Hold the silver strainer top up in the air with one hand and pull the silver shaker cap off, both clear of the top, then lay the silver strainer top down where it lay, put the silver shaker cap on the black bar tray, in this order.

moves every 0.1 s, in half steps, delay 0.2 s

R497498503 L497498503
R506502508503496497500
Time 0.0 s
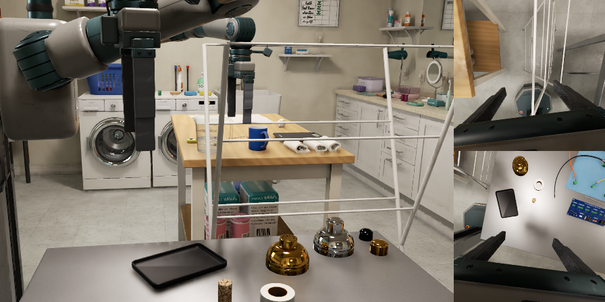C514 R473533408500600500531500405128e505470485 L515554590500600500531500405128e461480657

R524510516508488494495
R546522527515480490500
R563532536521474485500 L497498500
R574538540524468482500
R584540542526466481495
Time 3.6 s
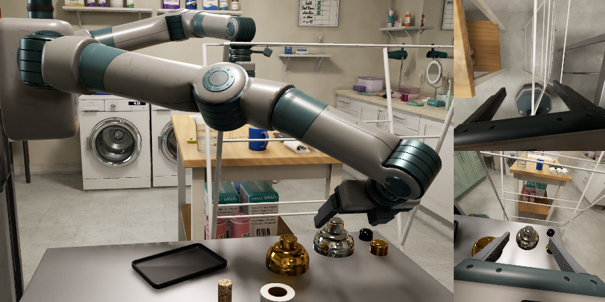C514 R566585462489562578599500514106e502521454 L515554590500600500531500405121e461480657

R482578575503496500500 L441446432488538486494
R482566559 L436446426487542485500
R486546540502498499492 L435448422486542483493
R491524523500498500500 L439454423483542483500e492490509
R495508512500500500460 L441462426480542483494e493496511
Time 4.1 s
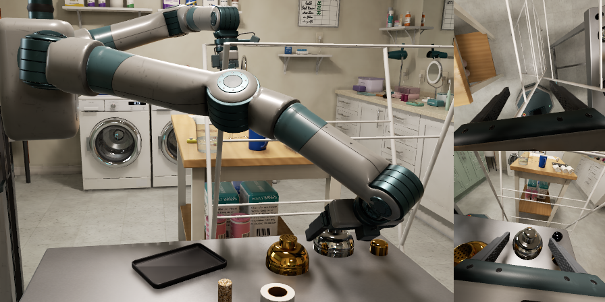C514 R564598475487561578599500516106e507525467 L506546580507600494511493401109e459476658

R495500507500500500460 L444468432479542481500
R495498504499500498490 L447474433479542481493
R494498502499500498490 L449482436476540481500
R496496501500500500490 L452488436476538481494
R495482491500502500500 L453492437473538481500
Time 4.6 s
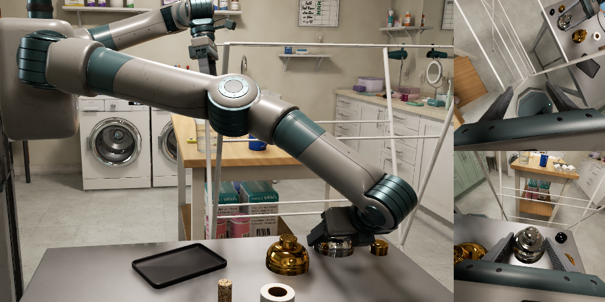C514 R563601477487560579599500517084e507527469 L495538564516596478479481404089e458474660

R494464477500504500500 L456496441473538481493
R488442451499508498500 L459502441472536479500
R478426427499510498500 L460508445472536479494
R463422411500514500500 L462514445472534479500
R448422406500514500500 L465518446471534480493
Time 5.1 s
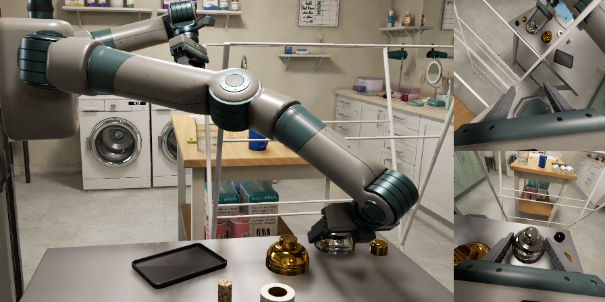C514 R563599475488561579599500515084e508523469 L487537552520589459454471416076e458482664

R430430410501514502500 L468522446469534479500
R415434420500514500500e493424480 L471526449468532477494e501592520
R399442435498514501500e491404479 L472530451468532477500e501600517
R386450454498512501500e484388474 L473534449468530477493
R373460476500512503500e483394486 L475538448468530477500
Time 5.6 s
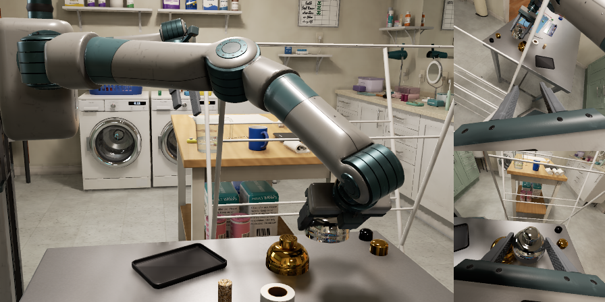C514 R552583455497561579600499504084e507507465 L480541540519573435428465440057e459498668

R368470495501512502500e481402493 L479542447467528476500
R367480515501512502500e480408501 L484546443465528474500
R368486532500510503500e484422508 L487550441465526474500
R371490548500510503500e489436522 L491552432464522473500
R375494557500512503500e496454529 L499554423466518471500
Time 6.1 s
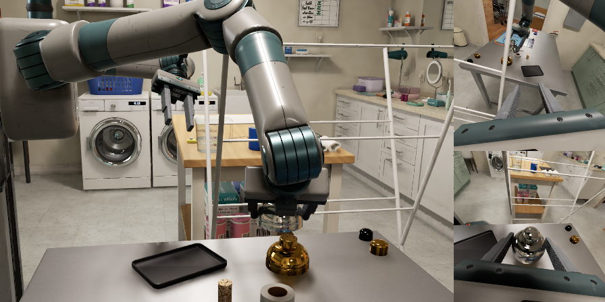C514 R528575449507561579600499492084e504484462 L475549528514553416412467465050e458521669

R383498569500512500500 L506550404469512469500
R388502575500512500500 L513540388475502466500
R396504584501512502500 L519518372484490469500
R404504585500510503500 L523492369494478471500
R421502576500510503500 L528466378502468477500
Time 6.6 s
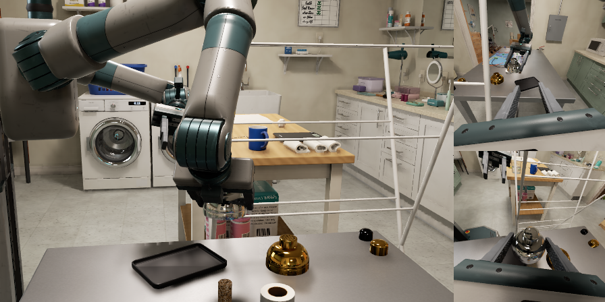C514 R503575461515561578598499482084e502473467 L476560511511530405403481483050e457546658

R440502563 L530452392507464484500
R462502542 L525448414509464490500
R479500522500502500500 L519452435509470492500
R492500509 L512466461506478495500
R497498503500500500500
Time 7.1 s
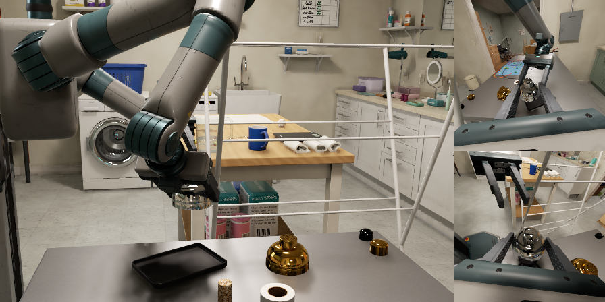C514 R488576475519561577597500476084e502470471 L481556486531527409406497467050e456568626

L500490497
hold
hold
hold
hold
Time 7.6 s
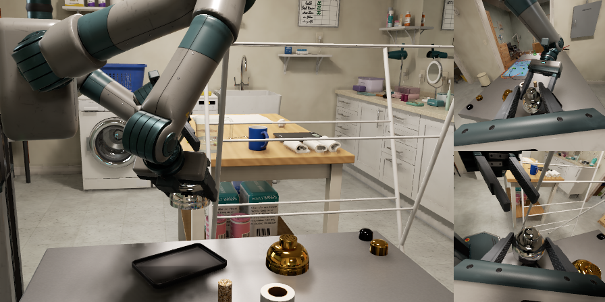C514 R488576476519561577597500476084e502471472 L483552481540529413409500458050e456569616

hold
R494496502 L494496502
hold
hold
hold
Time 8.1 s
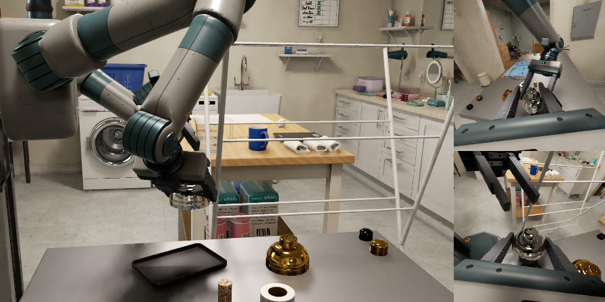C514 R488576476519561577597500476084e502471472 L483552481540529413409500458050e456569616

hold
L506522479
L515544456
L522562442
L522562442
L517548458
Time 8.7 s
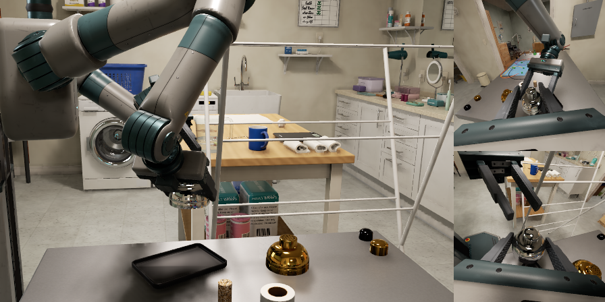C514 R487576476519561577597500476084e502470472 L484556477540529413409500458050e455570614

L510532474
L504514489
hold
hold
hold
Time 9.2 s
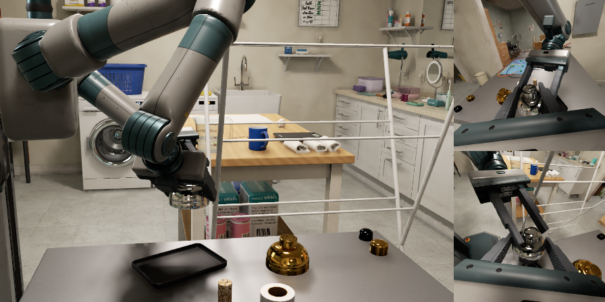C514 R487576476519561577597500476084e502470472 L487564470540529413409500458050e453574607

L498498501500500500460
L498498501500500500460
L498498501500500500460
L498498501502500499490
L498496501502500499490
L498494501500500500490
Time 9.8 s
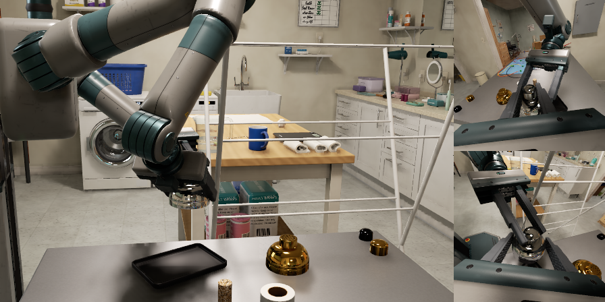C514 R487576476519561577597500476084e502470472 L487564469540529413409500458035e453574607

L498488501
L497478503
L497466503
L497454503
L498446501499500498500
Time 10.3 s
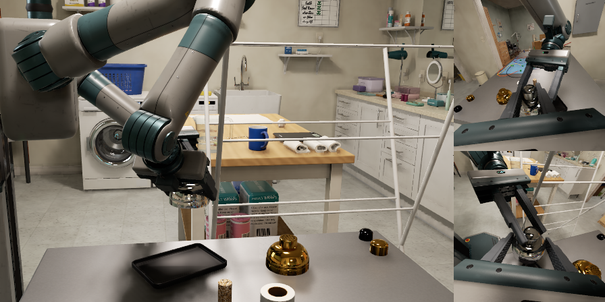C514 R487575476519561577597500476084e502470472 L488563469540530413409499458035e453573607

L497450500
L497458500
L496472501
hold
hold
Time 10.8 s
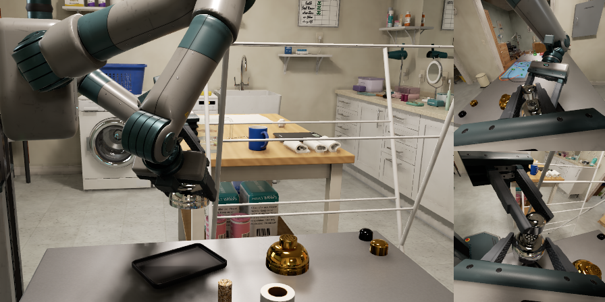C514 R487576476519561577597500476084e502470472 L488554469540529413409500458035e457568605

hold
hold
R513496481500498500500 L496500493e505492496
R532494460500496500500 L496504485e504494489
R556492436500490500500 L495510475e500496482
R575492422500488500500 L496516470500502500500e495504475
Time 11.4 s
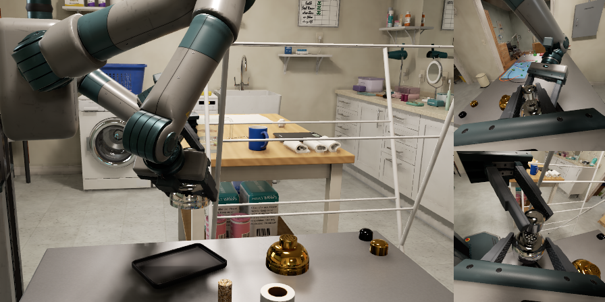C514 R488576475519561577597500476084e502470472 L487553469540529413409500458035e457568605

R590492417499488498500 L497522468
R598492421500488497500 L496526470
R605492429500488497500 L494530471500502500500
R611494436499486498500 L492532475
R617498447499486498500 L495534478500502500500
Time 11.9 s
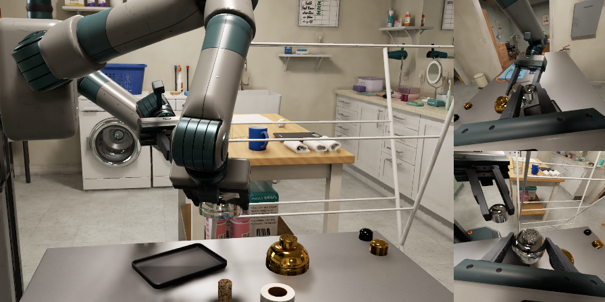C514 R505575459511561579599501485084e502474468 L487557462539529413409500459035e456568601

R623502460499488498500 L495534481
R626508476500488497500 L496538485500502500500
R626514492500488497500 L496538485
R622522513500488497500 L495538488499502498500
R619530531500488497500 L495538488e499500498
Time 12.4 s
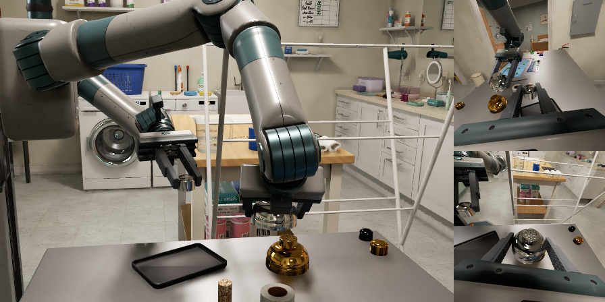C514 R530576449502561579600501496084e503484462 L487565458538529412408499460035e453572597

R609540553500488497500 L495540491500502500500e501498502
R597548570500488497500 L496540493
R579556585500488497500 L495542494
R562562594500488497500e510598534 L496542495500502500500
R544566596500490497500e513596544 L496540495
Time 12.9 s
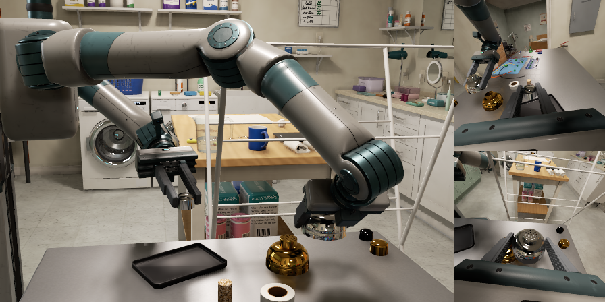C514 R554584457494561579600501507084e505502460 L486574455537529412408500461035e452573597

R528568593502490499500e509594545 L497540497502502499500e500500503
R514562577502492499500e503582534 L496542498500502500500e501500502
R505552556500492500500e498570520 L496542498500502500500e500502503
R498536533e494554508 L496542498500504500500e496508501
R497522518e493542501 L496540498e492510499
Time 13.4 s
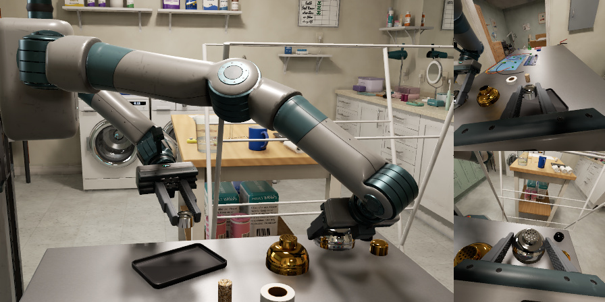C514 R562596473488561579599500514084e508519468 L486582454536529412408500462035e450576597

L497538500e492510499
R495502507500500500522 L496536501
L497530503
L498524501
hold
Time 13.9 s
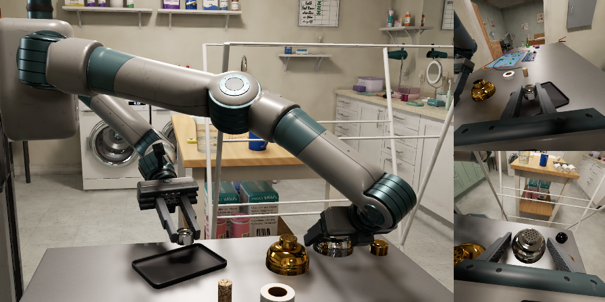C514 R563602477487561578599500516106e508525470 L486591454535529411407500464035e448578597

hold
hold
L496498501
hold
hold
hold
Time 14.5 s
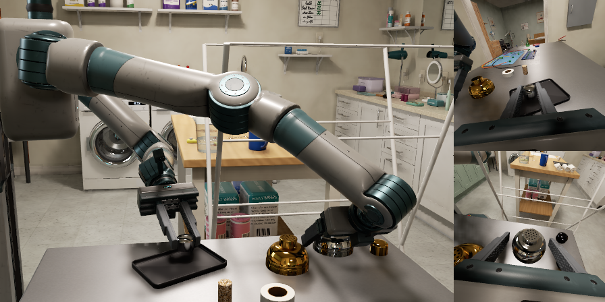C514 R563602477487561578599501516106e508526470 L486594454535529411407500464035e447580597

hold
hold
hold
R494496502
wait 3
R497468484497500497500 L498508501
R499440462495502497500 L498520501e506492501
R504410439492504496500 L497528503
R504398427490506498500 L496530501
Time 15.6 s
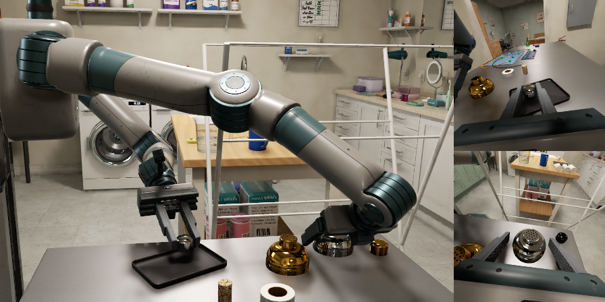C514 R563600476487561578599500516106e508525471 L486595454535529411407500464035e447580597

R506392422489506499500 L496524501
R504396427490506501500 L498516501
R502424449 L498506501
R497458474
hold
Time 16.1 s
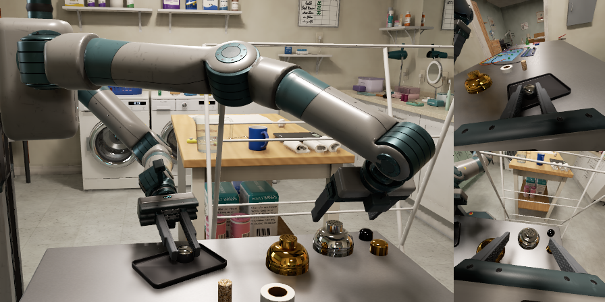C514 R565580461491567574599500512106e507511465 L486600454535529411407500464035e446581597

hold
R497496503
hold
hold
R496498501499500498500
hold
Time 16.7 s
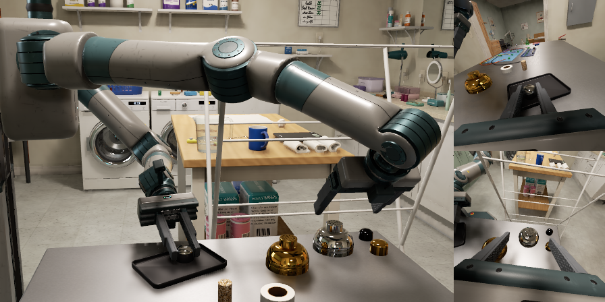C514 R565576459491567574599500512106e506509461 L486600454535529411407500464035e446581597

hold
R495496504
hold
hold
hold
L498500501500502500523
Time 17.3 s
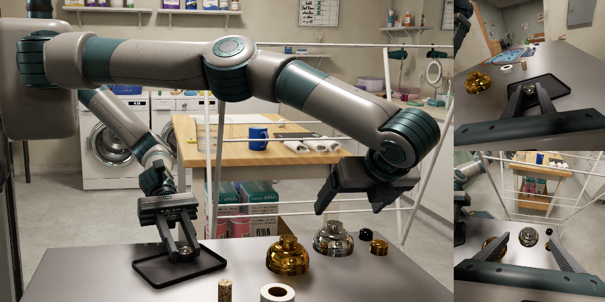C514 R565577459491568573599500512106e506508462 L486600454535529411407500464035e446581597

hold
hold
L496498501500500500500
L494484508e511490507
L488460520e518484522
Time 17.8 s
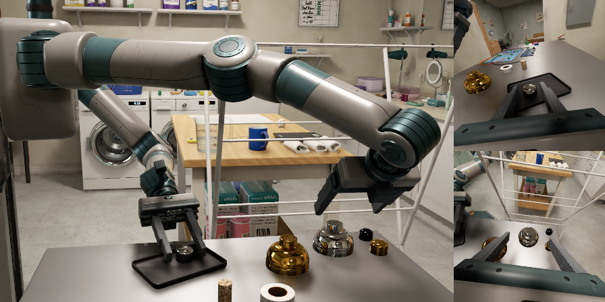C514 R565577459491568573599500512106e507508462 L486600454534529411407500464058e446580598

L484428537e528474537
L480402551e535466549
L478388558e539458553
L475388557e539454550
L479408546e532460538
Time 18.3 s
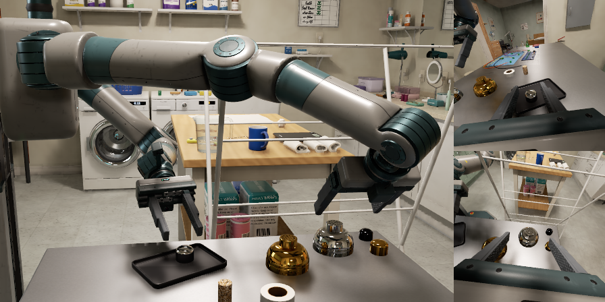C514 R565577459491568573599500512106e507508462 L484589460534529411407500464058e449577603

L485442528e521474522
Le510486509
hold
hold
hold
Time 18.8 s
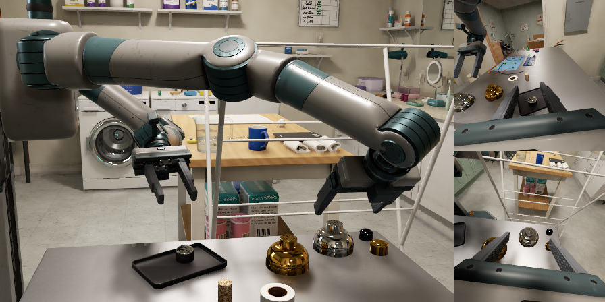C514 R565577459491568573599500512106e507508462 L481575467534530411407500464058e455571610

hold
hold
hold
hold
hold
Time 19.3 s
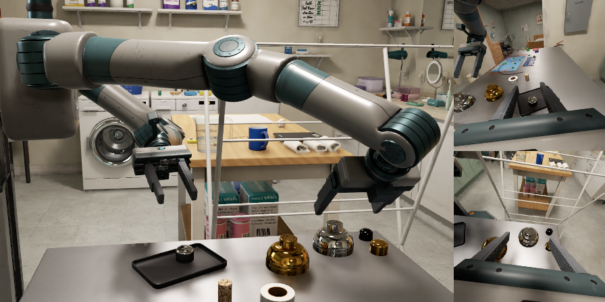C514 R565577459491568573599500512106e507508462 L481575467534529411407500464058e455571610

hold
hold
hold
hold
hold
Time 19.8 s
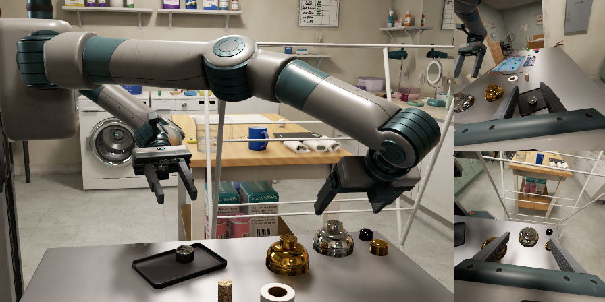C514 R565577459491568573599500512106e507508462 L481575467534529411407500464058e455571610

done
